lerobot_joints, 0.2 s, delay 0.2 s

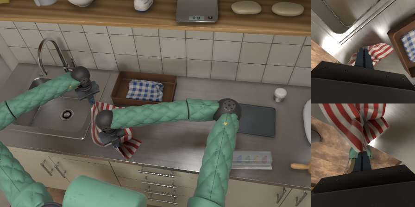R joints 93 12 -86 120 94 -92 68, 500 174 160, 1 1 -100, 64 -77 0, 3. L joints 102 63 -98 109 -85 90 -94, 732 374 160, 0 0 -100, 64 -77 0, 3. Torso joints 677. Base. Camera -120 -258 1351, 58 19 -79, 20 -98 -10
{"right_j1.pos": 93.4, "right_j2.pos": 11.8, "right_j3.pos": -86.2, "right_j4.pos": 119.7, "right_j5.pos": 94.1, "right_j6.pos": -92.1, "right_j7.pos": 68.3, "right_grip.pos": 3, "left_j1.pos": 101.6, "left_j2.pos": 62.5, "left_j3.pos": -97.9, "left_j4.pos": 109.2, "left_j5.pos": -84.8, "left_j6.pos": 90.2, "left_j7.pos": -93.7, "left_grip.pos": 3, "t1.pos": 676.8, "forward.pos": 0.0, "left.pos": 0.0, "turn_left.pos": 0.0}

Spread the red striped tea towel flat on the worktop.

{"right_j1.pos": 95.3, "right_j2.pos": 21.4, "right_j3.pos": -81.1, "right_j4.pos": 126.7, "right_j5.pos": 99.9, "right_j6.pos": -95.7, "right_j7.pos": 52.1, "right_grip.pos": 5, "left_j1.pos": 105.4, "left_j2.pos": 64.5, "left_j3.pos": -95.5, "left_j4.pos": 117.4, "left_j5.pos": -80.6, "left_j6.pos": 94.3, "left_j7.pos": -73.1, "left_grip.pos": 5, "t1.pos": 676.0, "forward.pos": 0.0, "left.pos": 0.0, "turn_left.pos": 0.0}
